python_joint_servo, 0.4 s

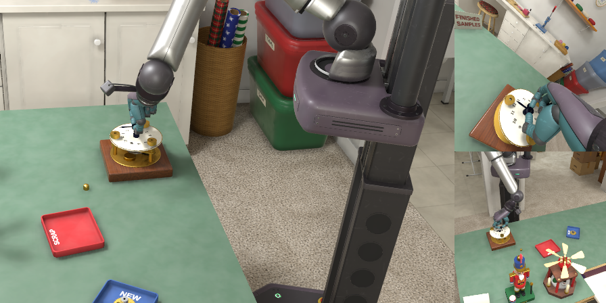R joints 12 63 33 102 86 -64 -30, 526 1 105, 1 -2 -100, 39 -92 3, 4, tips 18 33 106, 18 59 108, 6 44 64, -10 42 57, -22 41 52. Torso joints 847. Base. Camera 260 1416 977, 2 -84 -54, -99 -9 11
arm.servo_j([0.215, 1.108, 0.584, 1.789, 1.496, -1.123, -0.518])
arm.gripper.move(0.004)
arm.move_thumb(0.018, 0.033, 0.106)
arm.move_index(0.018, 0.059, 0.108)
arm.move_middle(0.006, 0.044, 0.064)
arm.move_ring(-0.010, 0.042, 0.057)
arm.move_little(-0.022, 0.041, 0.052)
torso.move(0.847)
base.move(0.000, 0.000, 0.000)

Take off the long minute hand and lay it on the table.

arm.servo_j([0.042, 1.228, 0.636, 1.618, 1.556, -1.228, -0.518])
arm.gripper.move(0.000)
arm.move_thumb(0.018, 0.035, 0.105)
arm.move_index(0.019, 0.054, 0.106)
arm.move_ring(-0.011, 0.042, 0.057)
arm.move_little(-0.021, 0.041, 0.052)
